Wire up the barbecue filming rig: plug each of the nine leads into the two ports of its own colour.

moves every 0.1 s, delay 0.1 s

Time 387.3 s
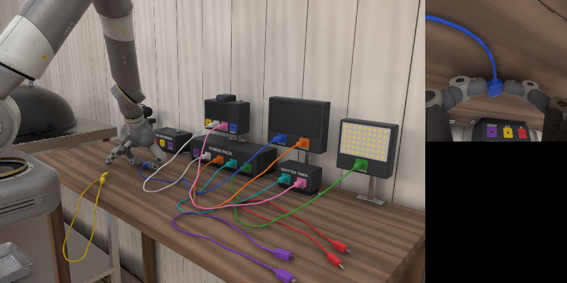C514 R444595536506593536407493535023t500475657i530626655m500521660r470622660e440454448

Rt500501500m500501500
R500500500500500500500i500499501r500502499
Rt500501501r500502498
hold
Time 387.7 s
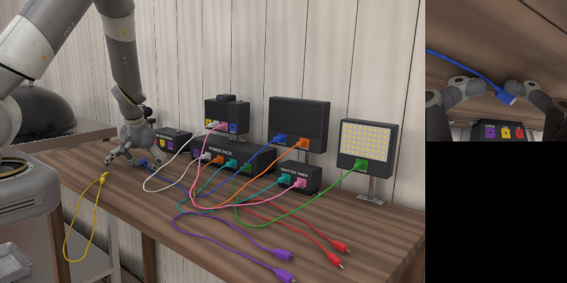C514 R443595535505593537406492533025t500474657i530626655m500522659r470622660e441454447

hold
hold
hold
R500493500
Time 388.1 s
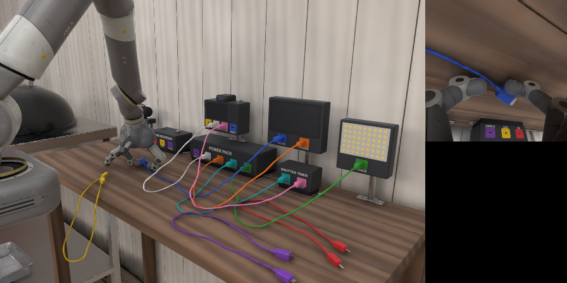C514 R443595535505593536406492533024t500475658i530625656m500522660r470621661e440454447

R500485501500498500500
R498481504500491500500
R495482508499482500500
R494487509499474500500i500500501r500504496
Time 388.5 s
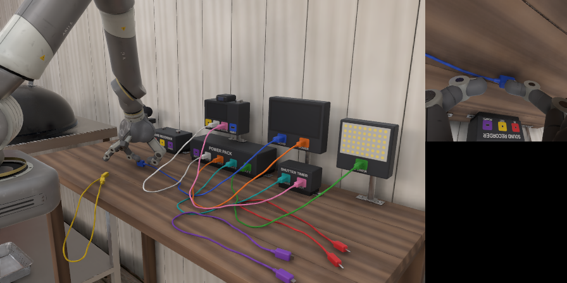C514 R443589536503593537404492528024t500475658i530625656m500522660r470621661e443454442

R494494509500469501500
R497498506501468501500r500505496
R499500502501470501500
R500500500500481500500
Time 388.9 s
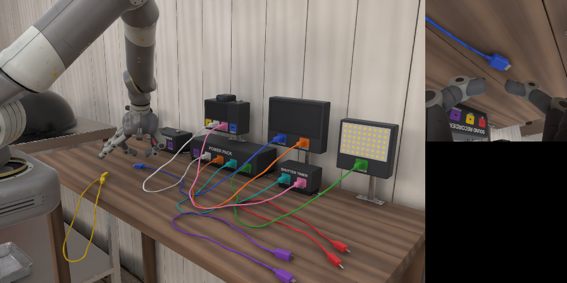C514 R440586539487593534402492484025t500475658i530625656m500522660r470621660e460467434

R500500500500493500500r500501499
hold
hold
R502502498500491500500
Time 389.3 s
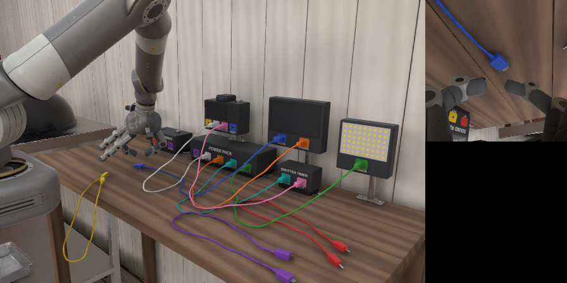C514 R440585539481593531406492467025t500475658i530625657m500522660r470625657e466472432

R503503497500480500500
R504503496500473500500
R504503495500470500500
R504503495500469500500
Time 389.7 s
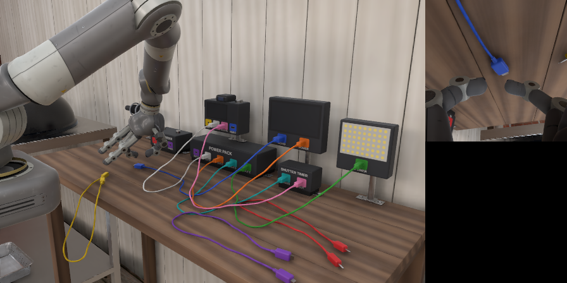C514 R441586537474593526418492444025t500475658i530625657m500522660r470625657e471480431

R504503495500469500500
R503503496500474500500
R502503497500481500500e510523507
R501501499500489499500e510522502
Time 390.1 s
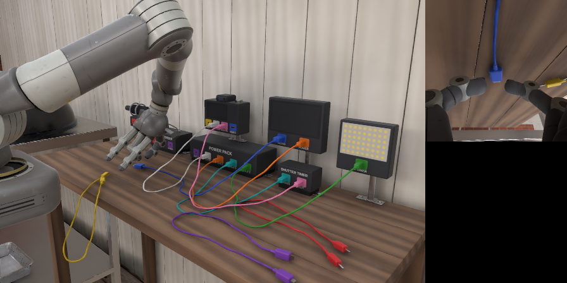C514 R442588535465593512451492413025t500475658i530625657m500522660r470625657e475488435

R501501499
hold
R500500500499500500500
hold
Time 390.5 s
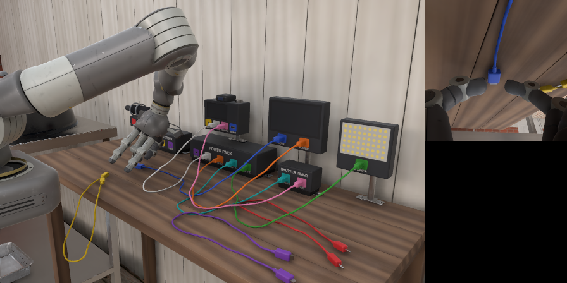C514 R443588534465593508459493409025t500475658i530625657m500522660r470625657e478494435

hold
hold
hold
R499506500
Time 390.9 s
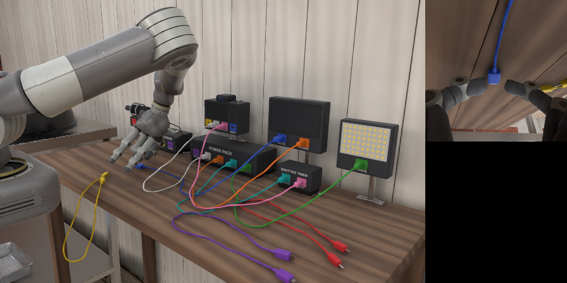C514 R443588534464593508459492409025t500475658i530625657m500522660r470625657e478494435

R498511500500501500500
R498513500
R499512500
R500509500
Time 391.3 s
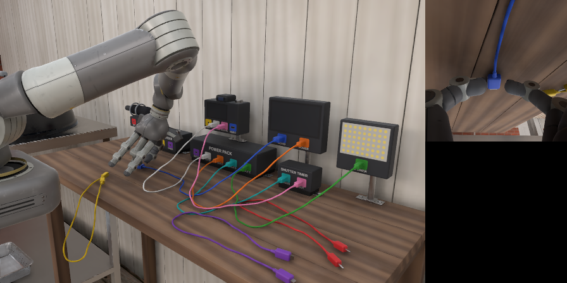C514 R442592534464593508459492409025t500475658i530625657m500522660r470625657e478496436

R501506500
hold
hold
R501501499t500504500m500496500
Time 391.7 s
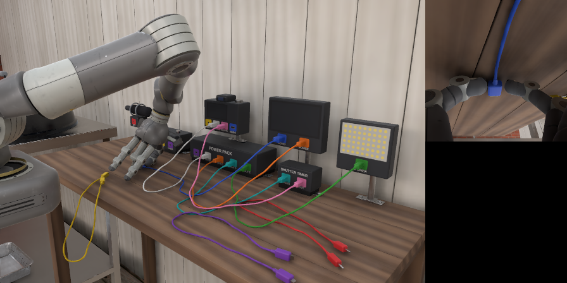C514 R442595534464593508459492409024t500475658i530625657m500522660r470625657e479497437

Rt500505500
Rm500496500
Rt500504500m500496500
Rt500502498i500499501m500493497r500499501
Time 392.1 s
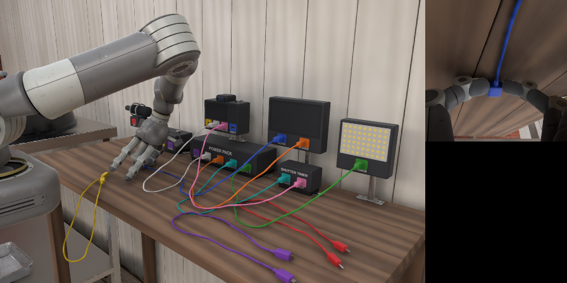C514 R443595534465593508459492409017t500479658i530625657m500519660r470625657e479497437

Rt500512493i500496503m500478487r500495504
Rt500520487i500492507m500468476r500493506
R500500500t500518489i500493506m500472480r500493506
Rt500517490i500492506m500473483r500492506
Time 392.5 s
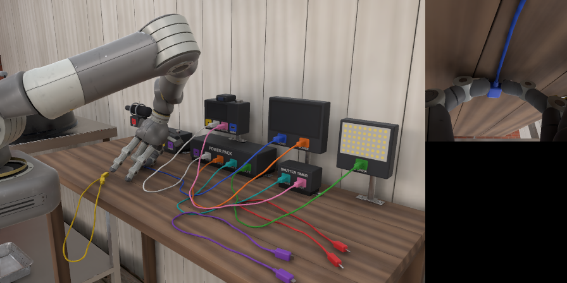C514 R443595534465593508459492409015t500479657i530620661m500517659r470620661e479497437

R500500500t500520488i500492506m500469480r500492506
R500496500t500523485i500492506m500466476r500492506
R500490500t500525483i500492506m500464472r500492505
R500481500t500526481i500492505m500462470r500492505
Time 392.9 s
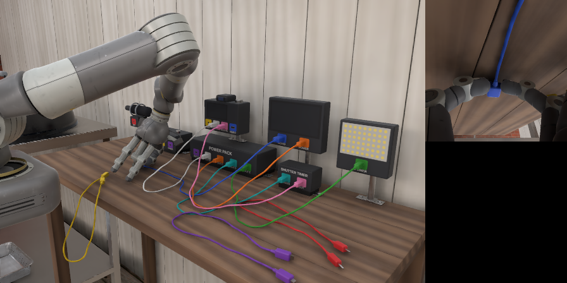C514 R443594534464593508459492409014t500479658i530613667m500517660r470611668e479497436

R500477500t500524483i500495504m500466474r500493504e497491494
R500485500t500521486i500493504m500470479r500492505
R500495500t500518488i500492505m500474483r500491505
Rt500515490i500492504m500479487r500492504
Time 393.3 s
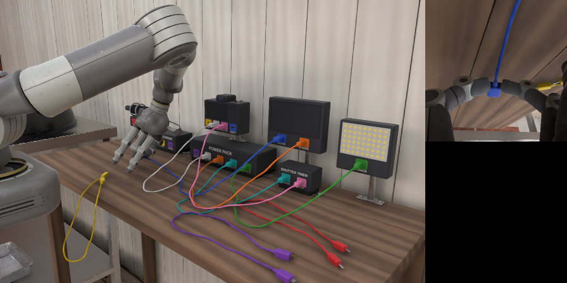C514 R443586534465593508459492409014t500479659i530604672m500517660r470601674e478493435

Rt500513491i500496502m500481489r500497501
Rt500513492i500510493r500510494
Ri500522486r500523486
Ri500522484r500524484
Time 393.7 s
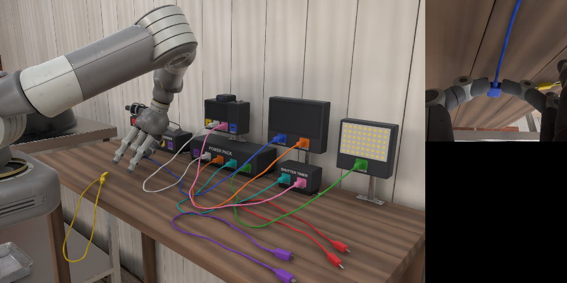C514 R443586534464593508459492409014t500479658i530604672m500517660r470601673e478493435

Ri500518486r500520484
hold
hold
hold
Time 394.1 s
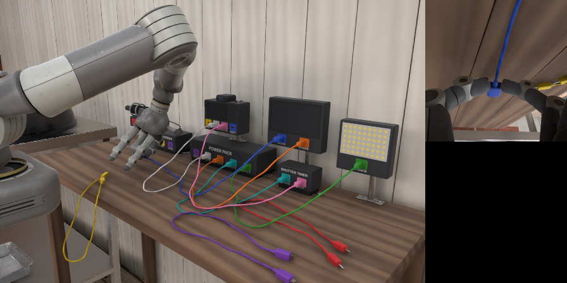C514 R443586534464593508459492409014t500479658i530624658m500517660r470625656e478493435

hold
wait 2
R501497499500509500500
R502494498501518500500
R503491495501525500500
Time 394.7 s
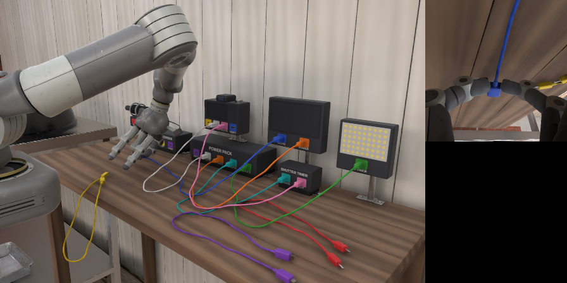C514 R443586534465593510454492412014t500479658i530626656m500517660r470626655e477492433

R504489494500531500500
R504489494500534500500e490476475
R504489495500535500500e486473478
R504488495500534500500
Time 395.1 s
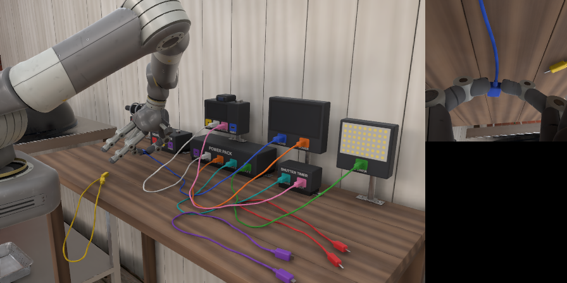C514 R444582532473593525420493441014t500479658i530626656m500517660r470626655e474484423

R504489495500533500500
R503490495501530500500
R503492496500525500500
R502495498500514500500
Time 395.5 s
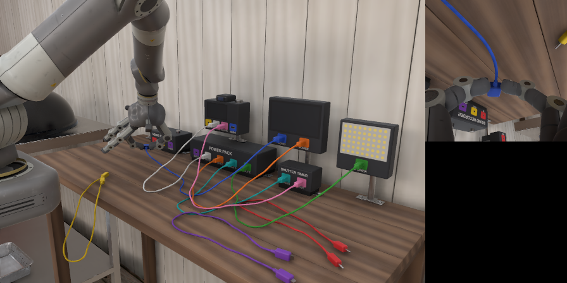C514 R447577530489593535401493488014t500479658i530626656m500517660r470626655e463469418

hold
hold
hold
R505490493500501500500
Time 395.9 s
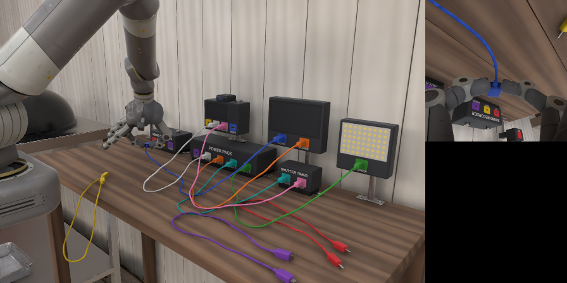C514 R447576530494593536400493500014t500479658i530626656m500517660r470626655e459464418

R513479486500504500500
R523470478500510500500
R530467475501517499500e477484465
R536470474501520499500
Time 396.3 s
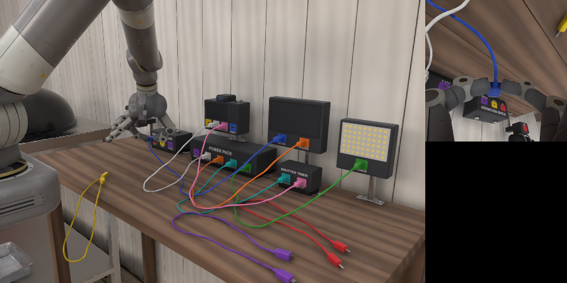C514 R453567524497593537401493508014t500479658i530626656m500517660r470626655e455461409

R542475473501521499500
R547481474501521499500
R549486475500520499500
R550490476500520499500
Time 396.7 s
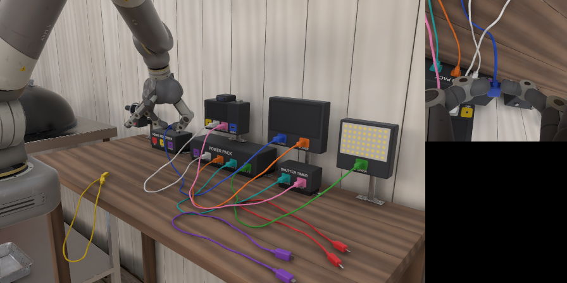C514 R471556512510592538408494538014t500479658i530626656m500517660r470626655e444455397

R550495479500519498500
R548506491500514498500
R543515506500508499500
R532515516500504499500
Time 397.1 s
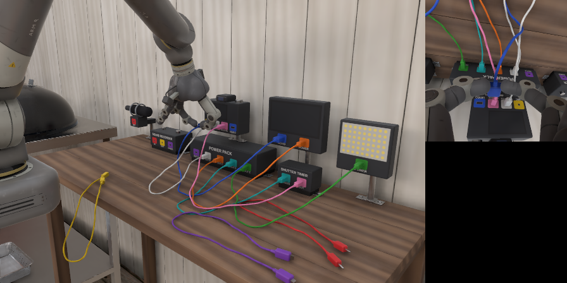C514 R493554503521592534421495562014t500479658i530626656m500517660r470626655e442453397

R520508517
R508502511
hold
hold
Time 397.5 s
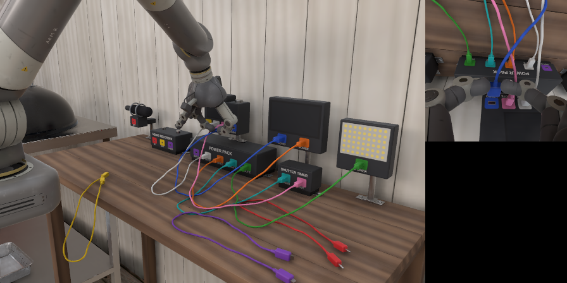C514 R504558509522592533424495564014t500479658i530626656m500517660r470626655e450457404

R499500500
R501501502
R507501507
R511500512
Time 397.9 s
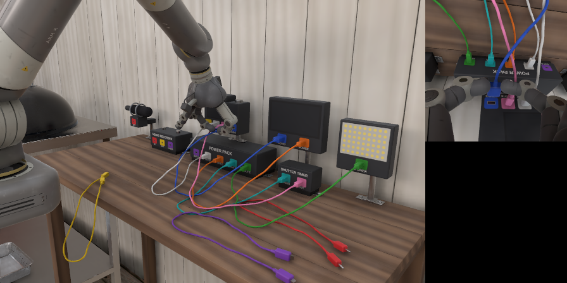C514 R504559510523592533424496564014t500479658i530626656m500517660r470626655e450457404

R510500512500500499500e510508508
R508500509e508506505
R506499506e505503505
R504500505
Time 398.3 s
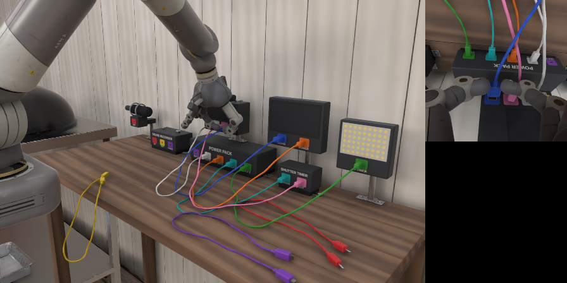C514 R508559514523591533424496565014t500479658i530626656m500517660r470626655e454460407

R504501505
R505500505
R506501507
R507502508501499500500
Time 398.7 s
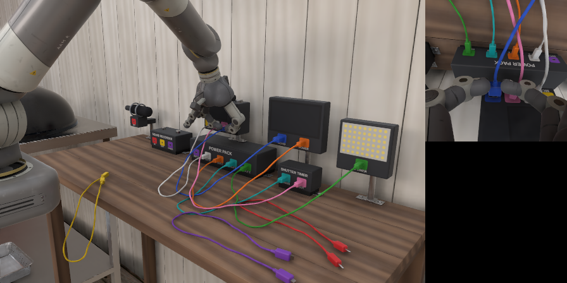C514 R510559515523592533424496565014t500479658i530626656m500517660r470626655e455461409

R508501509
R507501510
R505501510
hold
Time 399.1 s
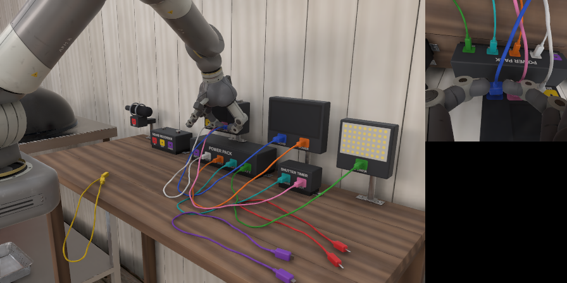C514 R512558517523591534423496564015t500479657i530626656m500517659r470626655e457462409

R500503503
R498502501
R498502500
hold
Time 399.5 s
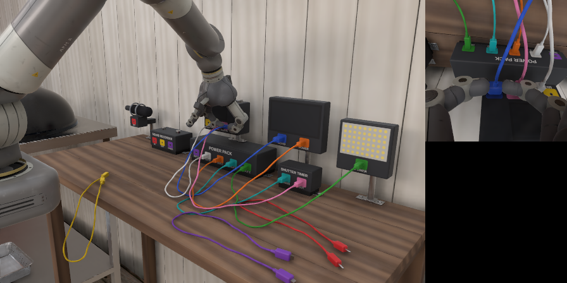C514 R512558517523591534423495564015t500479657i530626656m500517659r470626655e457462409

hold
R499501502
Rt500502500i500499501m500497499r500498502
R497500499t500508497i500496504m500487495r500496504
R493498495t500514492i500493506m500477487r500494505
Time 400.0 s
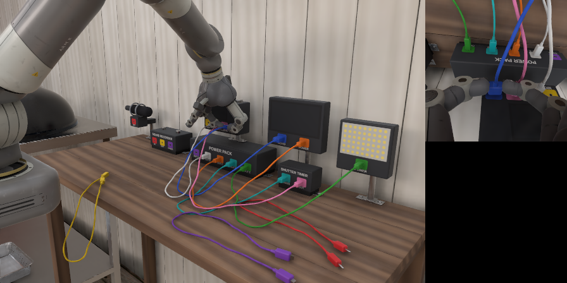C514 R511559517523591534423495564017t500478658i530625656m500518660r470625656e456462409

R486493488t500518490i500491508m500472482r500493506
R478489481t500514493i500492506m500478487r500492506
R464487479i500492506m500478487r500492506
R452488483499499500500i500492506r500492506e466480482
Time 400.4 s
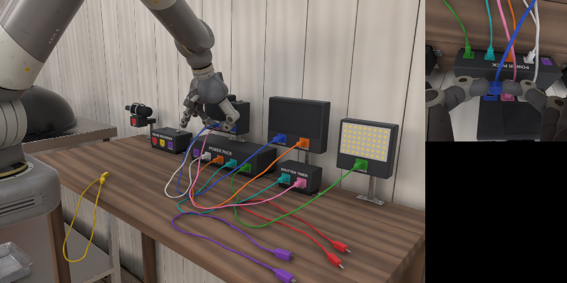C514 R503555511523591534423496564015t500479657i530615665m500518660r470617663e450457405

R445493495499492501500t500516491i500492505m500474484r500492505e478489484
R443499508499483502500t500519489i500492505m500470480r500492505
R447506520499475502500t500521487m500467476r500492505
R450511529499471502500t500523485i500494503m500464473r500492504
